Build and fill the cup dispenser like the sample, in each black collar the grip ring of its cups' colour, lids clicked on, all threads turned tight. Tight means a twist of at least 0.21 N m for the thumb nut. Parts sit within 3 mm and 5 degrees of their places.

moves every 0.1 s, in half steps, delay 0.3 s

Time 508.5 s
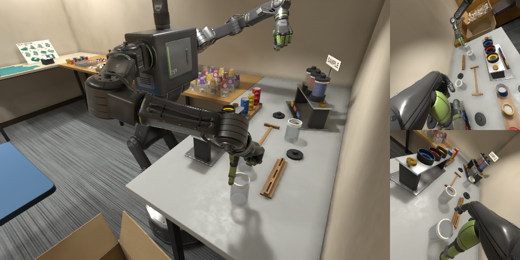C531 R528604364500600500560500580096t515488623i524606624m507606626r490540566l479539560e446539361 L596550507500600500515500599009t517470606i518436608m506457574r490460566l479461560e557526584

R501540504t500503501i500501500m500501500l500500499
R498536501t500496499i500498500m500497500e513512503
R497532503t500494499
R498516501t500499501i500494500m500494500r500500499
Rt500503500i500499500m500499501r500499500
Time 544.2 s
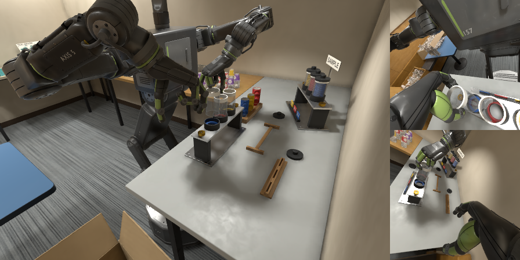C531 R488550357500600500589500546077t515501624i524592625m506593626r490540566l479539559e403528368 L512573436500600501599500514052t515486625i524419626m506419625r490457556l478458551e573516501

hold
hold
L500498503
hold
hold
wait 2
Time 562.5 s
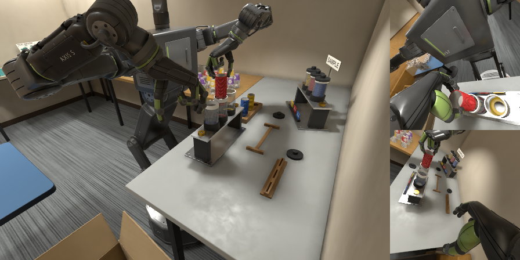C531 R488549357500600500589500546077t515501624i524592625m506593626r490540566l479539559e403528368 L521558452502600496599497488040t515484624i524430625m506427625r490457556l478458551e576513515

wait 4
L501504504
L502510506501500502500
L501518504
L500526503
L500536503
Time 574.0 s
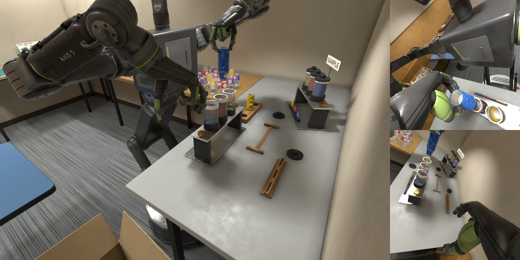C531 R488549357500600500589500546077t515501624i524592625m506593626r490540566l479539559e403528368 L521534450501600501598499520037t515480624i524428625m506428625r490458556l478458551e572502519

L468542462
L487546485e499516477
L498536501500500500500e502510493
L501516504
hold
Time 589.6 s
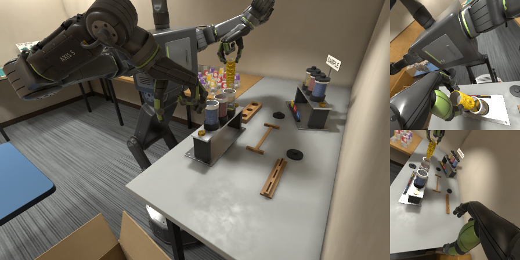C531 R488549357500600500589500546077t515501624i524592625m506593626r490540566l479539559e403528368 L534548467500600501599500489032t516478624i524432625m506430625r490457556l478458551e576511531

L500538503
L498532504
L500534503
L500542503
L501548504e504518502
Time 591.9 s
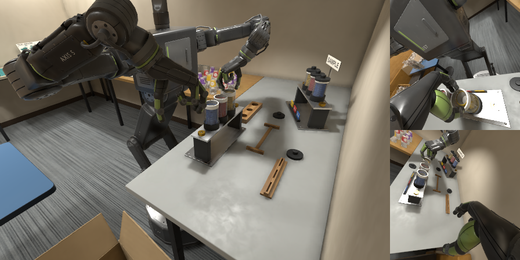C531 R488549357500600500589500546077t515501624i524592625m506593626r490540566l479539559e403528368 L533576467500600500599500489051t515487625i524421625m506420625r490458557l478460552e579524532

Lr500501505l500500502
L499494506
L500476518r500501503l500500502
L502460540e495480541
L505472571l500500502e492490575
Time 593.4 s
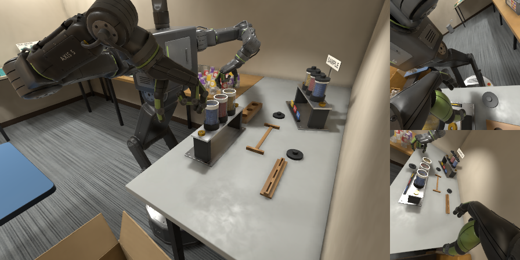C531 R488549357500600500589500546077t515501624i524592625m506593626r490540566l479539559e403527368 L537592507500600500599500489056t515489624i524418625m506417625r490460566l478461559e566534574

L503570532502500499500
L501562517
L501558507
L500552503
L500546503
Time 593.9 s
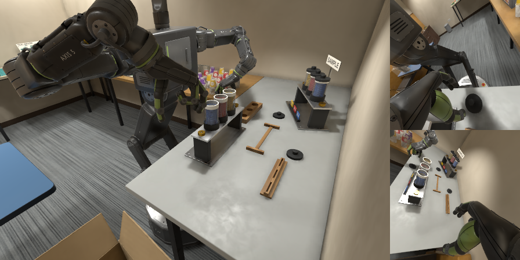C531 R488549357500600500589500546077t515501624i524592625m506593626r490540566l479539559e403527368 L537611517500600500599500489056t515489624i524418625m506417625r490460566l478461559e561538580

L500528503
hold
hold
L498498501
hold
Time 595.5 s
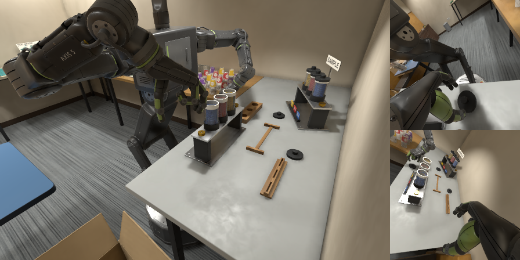C531 R488549357500600500589500546077t515501624i524592625m506593626r490540566l479539559e403527368 L537622517500600500599500489056t515489624i524418625m506417625r490460566l478461559e563542577

L498498501t500499500i500501500m500501500
L498498501t500495499i500502500m500503499r500500499l501500499
L498502501t499500500i500499500m500501500r499500500l501500500
L498526501t500496500i500502500m500503500r500500499
L500550503t500501500i500499500m500499500r500500501
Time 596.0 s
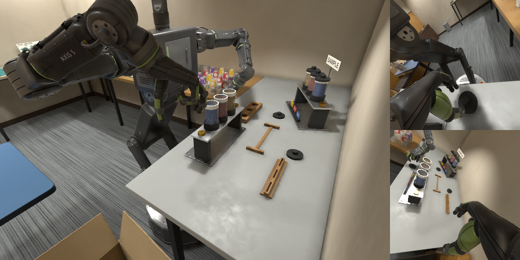C531 R488549357500600500589500546077t515501624i524592625m506593626r490540566l479539559e404528368 L536622517500600500599500489043t515482624i524424625m506424625r490460566l478461559e564541576

L500554503t500496500i500503500m500502500r500500499
L500544503t500501500i500501500m500499500r500500501
L500524503r500500499
Lm500499500r500500501
L498498501r500500499
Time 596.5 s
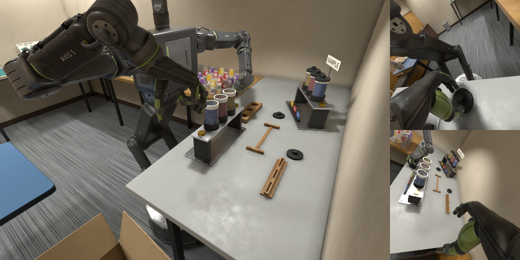C531 R488549357500600500589500546077t515501624i524592625m506593626r490540566l479539559e404528368 L536632517499600500599501489039t515480624i524426625m506426625r490460566l479461559e566544573

L498498501r500500501
Lt500495500i500505500m500505500r500500499
Lr500499500
Lm500505500r500500499
Lt500496500i500505500m500505500r500500501
Lt500496500m500505500r500501500
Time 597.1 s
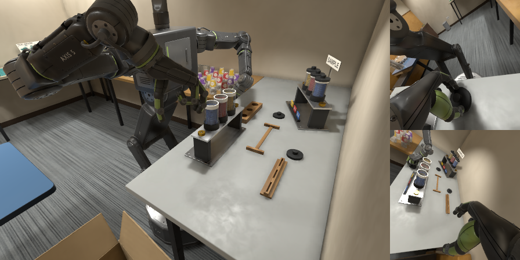C531 R488549357500600500589500546077t515501624i524592625m506593626r490540566l479539559e403528368 L536634517500600500599500489039t515480624i524427625m506426625r490460566l479461559e566545572

Lt500496500i500505500m500505500
Lt500496500i500505500m500505500
Lt500496500i500505500m500505500
Lt500496500i500505500m500505500
Lt500501500i500503500m500502500
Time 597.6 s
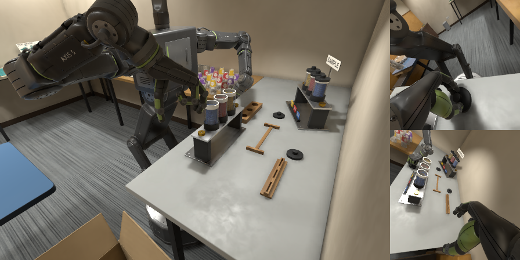C531 R488549357500600500589500546077t515501624i524592625m506593626r490540566l479539559e404528368 L536634517500600500599500489024t515473624i524435625m506435625r490460566l479461559e566545572

Lt501487496i499505498m500505497r500499499l500500499
Lt502474490i498511495m499510494r500500497l500500498
Lt504464484i497515493m499515492l501500497
Lt503467486r500500497
Li497516494r500500497l501499497
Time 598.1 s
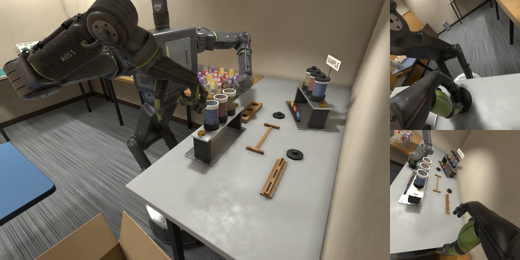C531 R488549357500600500589500546077t515501624i524592625m506593626r490540566l479539559e404528368 L536634517500600500599500489016t516471624i524439625m506439625r490460566l479461559e566545572

Lr500500497
Lr500500497l500500498
L498496501r500500497l500500498
L498476501
L500452500
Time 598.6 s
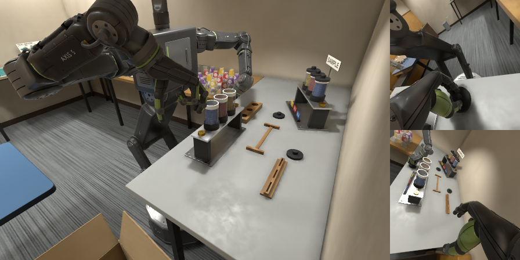C531 R488549357500600500589500546077t515501624i524592625m506593626r490540566l479539559e404528368 L536634517500600500599500489014t516468624i523439625m506439624r490460561l479460555e566545572

L504426492r500499498l500499498
L507408484500498500500
L511400475500496500500
L514398470500496500500i497517493r499499499l500499499
L517402465501496502500e513472487
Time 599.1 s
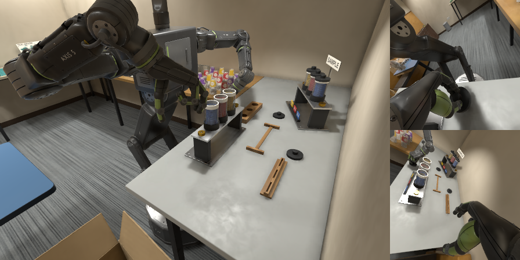C531 R488549357500600500589500546077t515501624i524592625m506593626r490540566l479539559e403528368 L537625516500600500599500489014t516468624i523439625m506439624r491460558l479460553e564542575

L521404459501494502500e518472477
Re498498501 L523406455500492500500r500498499e520470471
L521408454500492500500
L517410449500492500500
L514412444500492500500
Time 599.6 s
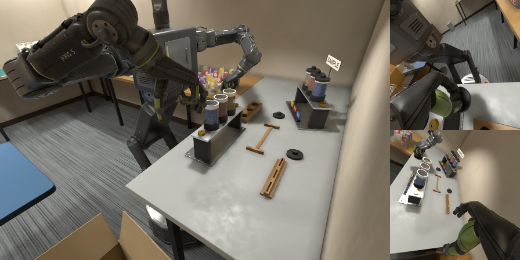C531 R488549357500600500589500546077t515501624i524592625m506593626r490540566l479539559e403527368 L542596506500600500600500494014t516468624i523439625m506439624r490459556l478458551e566534573

L507418437500492500500
L497426430500490500500e524462436
L479444421500488500500e522460427
L464464416500486500500e520466421
L451484416500486500500e518476418
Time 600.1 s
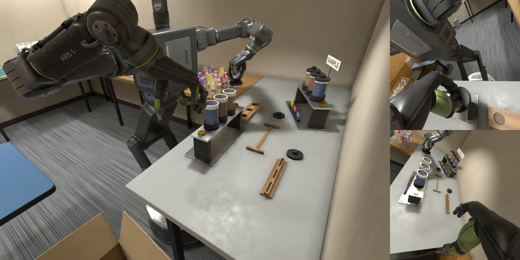C531 R488549357500600500589500546077t515501624i524592625m506593626r490540566l479539559e403527368 L546573491500600501600500501014t516468624i523439625m506439624r490457556l478458551e573525559

L449500423500488500500e514486423
L461518447500492500500t502469486e510496443
L480530473498494501500
L492524494
L497510503
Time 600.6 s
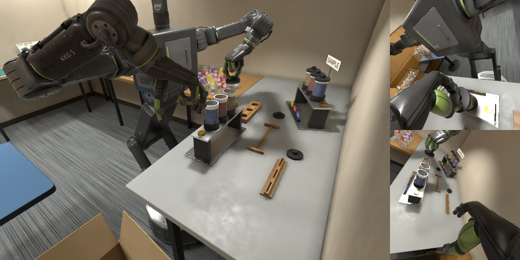C531 R488549357500600500589500546077t515501624i524592625m506593626r490540566l479539559e403528368 L535567469500600502599499513014t516468624i523439625m506439624r490457556l478458551e578519539

hold
hold
hold
hold
hold
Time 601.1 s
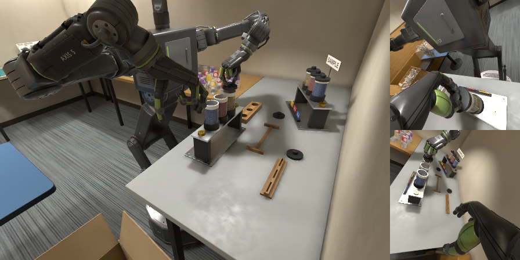C531 R488549357500600500589500546077t515501624i524592625m506593626r490540566l479539559e403528368 L534571466500600502599500515014t515468624i523439625m506439624r490457556l478458551e578521538

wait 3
L501500504
hold
hold
Lt501469486
hold
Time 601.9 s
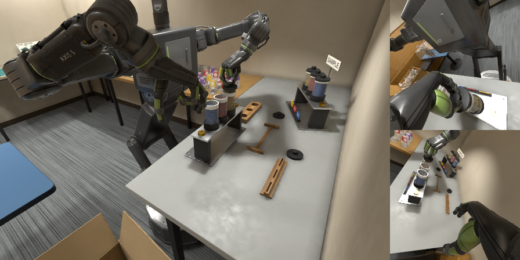C531 R488549357500600500589500546077t515501624i524592625m506593626r490540566l479539559e403528368 L534572466500600502599500515014t515468624i523439625m506439624r490457556l478458551e578521538

L498498504499500498500
L498502510493500498500
L497504513486500499500
L497506515482500500500
L496506517484500500500
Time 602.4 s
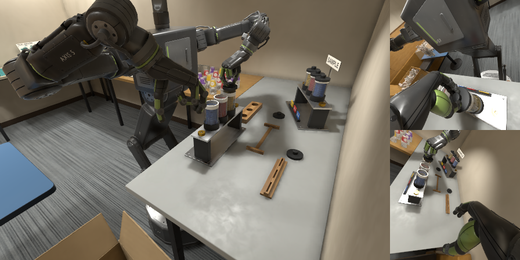C531 R488549357500600500589500546077t515501624i524592625m506593626r490540566l479539559e403528368 L534572467500600501599500515014t514468624i523439625m506439625r490457556l478458551e578521538

L497508513490500500500
L500508503
L500506497
L501502494
L501498494
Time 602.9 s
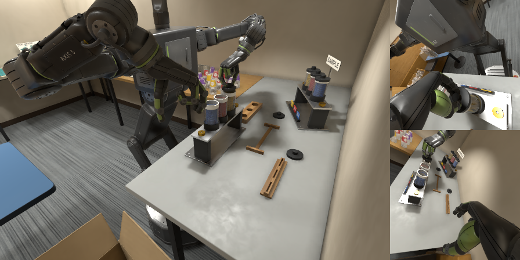C531 R488549357500600500589500546077t515501624i524592625m506593626r490540566l479539559e403528368 L533574469500599489599501515014t514468624i523439625m506439625r490457556l478458551e577524546

L501498494502500499500
L501500494510500500500
L501504494518500503500
L501504494521500503500
L500504497517500502500e502490467
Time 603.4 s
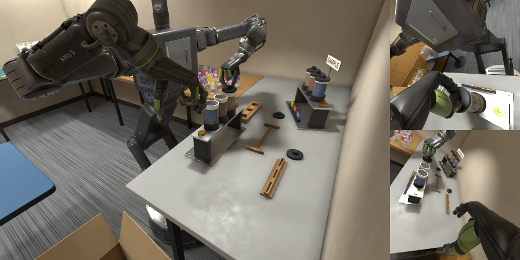C531 R488549357500600500589500546077t515501624i524592625m506593626r490540566l479539559e403528368 L533575467501599489599501515014t514468624i523439625m506439625r490457556l478458551e578524544

L500504503508500501500
L498502507503500500500
hold
hold
hold
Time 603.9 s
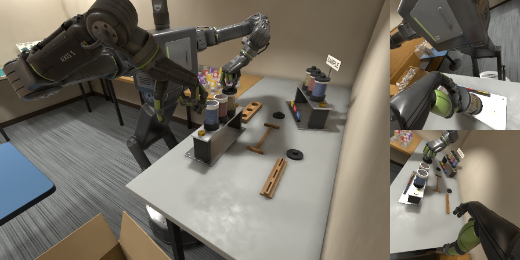C531 R488550357500600500589500546077t515501624i524592625m506593626r490540566l479539559e403528368 L533576466499600504599501515014t514468624i523439625m506439625r490457556l478458551e579523536

hold
hold
L498506504
L499514506
L501516504
L501520504
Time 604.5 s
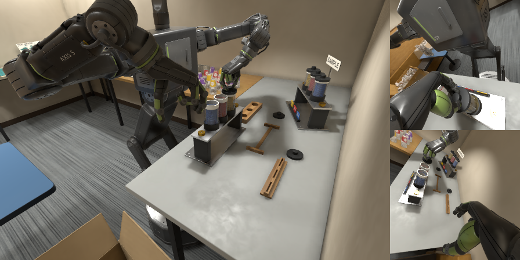C531 R488549357500600500589500546077t515501624i524592625m506593626r490540566l479539559e403528368 L533577467499600505599501515014t514468623i523439625m506439625r490457556l478458551e579523536

L501524504t505468486i498516494
L501524504
L501526504
L501524504
L501518504
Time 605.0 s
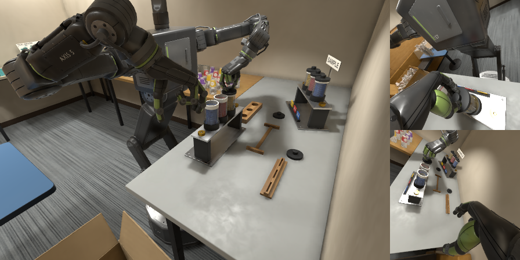C531 R488549357500600500589500546077t515501624i524592625m506593626r490540566l479539559e404528368 L533577466499600504599500515014t514468623i523440625m506439624r490457556l478458551e579523536

L501510504
L501504504
L501498504
L499492506
L498490504
L498490504
L500492503
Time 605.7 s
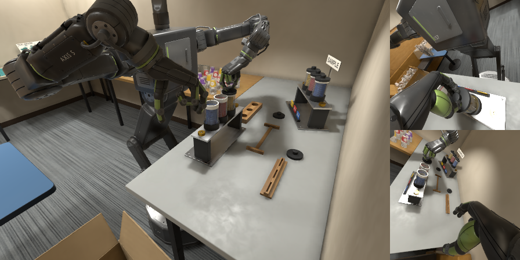C531 R488550357500600500589500546077t515501624i524592625m506593626r490540566l479539559e404528368 L533577466499600505599501514014t515468623i523439625m506439624r490457556l478458551e579524536

hold
hold
hold
hold
hold
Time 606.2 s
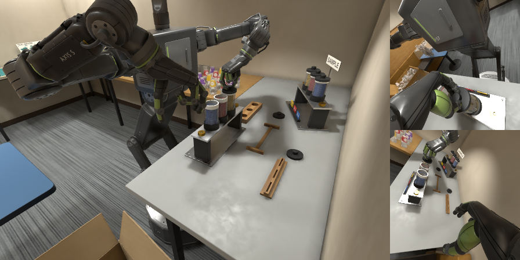C531 R488549357500600500589500546077t515501624i524592625m506593626r490540566l479539559e403528368 L533575467499600505599501515014t515468623i523439625m506439624r490457556l478458551e579523537

hold
L498500504
L498502504
L498504504
L500504503
L500502503e500496500
L500500503e500496500
L500500503e500496500
hold
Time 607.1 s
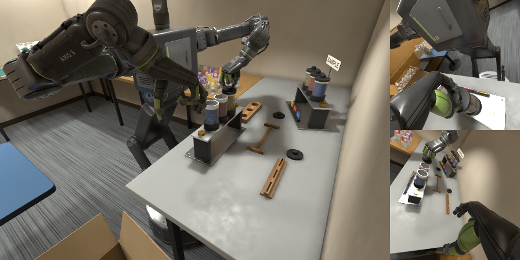C531 R488549357500600500589500546077t515501624i524592625m506593626r490540566l479539559e403528368 L533577467499600505599501515014t515468623i523439625m506439624r490457556l478458551e579523537

Lt502469486
hold
Lt502476491i498513496m500512495
L500496503t501491498i499504499m500504499
Lt500501500i500499500m500499500
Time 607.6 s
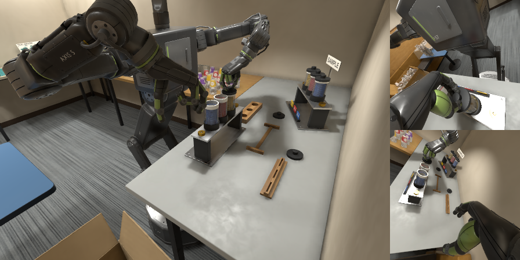C531 R488549357500600500589500546077t515501624i524592625m506593626r490540566l479539559e403528368 L533577467499600505599501515014t515468623i523439625m506439624r490457556l478458551e579523537

L500494503t500503500i500497500m500497500
Lt500504500i500495500m500495500
Lt500512500i500487500m500487500r500502504l500501504
L500496503m500489500r500501504l500501503
Lt500507500i500493500r500502507l501502506
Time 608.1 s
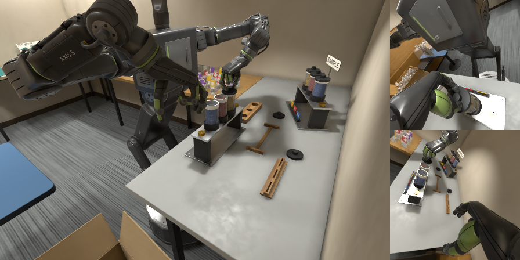C531 R488549357500600500589500546077t515501624i524592625m506593626r490540566l479539559e403528368 L533576467499600505599501515020t515471624i523437625m506437625r490457556l478458551e578522537

Lm501498500l500500503
Lr500500504l500500503
Lr500500502l500500502
L500496503r500500502
L506474501499496498500r500500502
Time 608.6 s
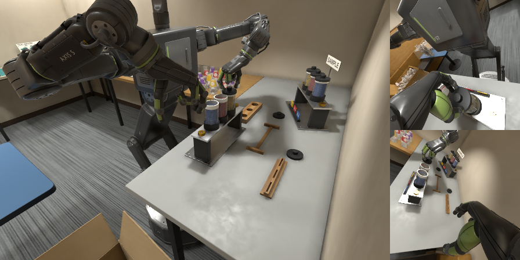C531 R488549357500600500589500546077t515501624i524592625m506593626r490540566l479539559e403528368 L533576467499600505599501515041t515482624i523425625m506425625r490460562l479460556e578522537

L513454494499490498500r500500502l500500501
L530458483500478500500
L545474470500468500500
L556488464499462498500l501501501e497490503
L557494463499462498500e498492504
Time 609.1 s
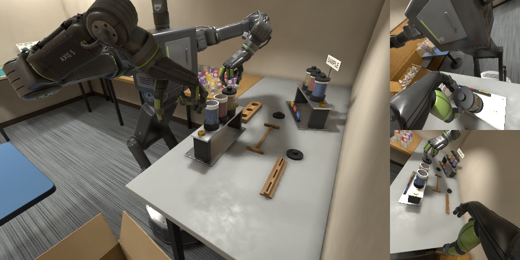C531 R488549357500600500589500546077t515501624i524592625m506593626r490540566l479539559e403528368 L536570465499600504598500520041t515482624i523426625m507425625r490459566l478460558e578520537

L556498464499462498500e499494498
L556502464499462498500
L556506464497462497500
L556512464497462497500
L556518464499462498500
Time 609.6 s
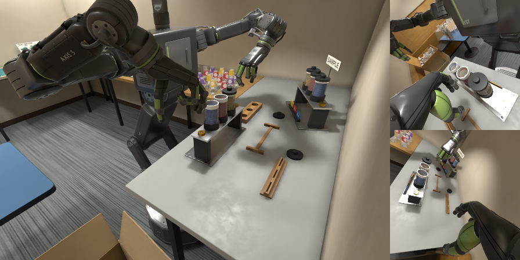C531 R488549357500600500589500546077t515501624i524592625m506593626r490540566l479539559e403528368 L551568455498600504585499553041t515482624i523426625m507425625r490460566l479461560e578518538

L556522464499462498500e501500486
L554526465499462498500e502500483
L555532462497462497500e502502480
L555540462499462498500
L556542464499462498500
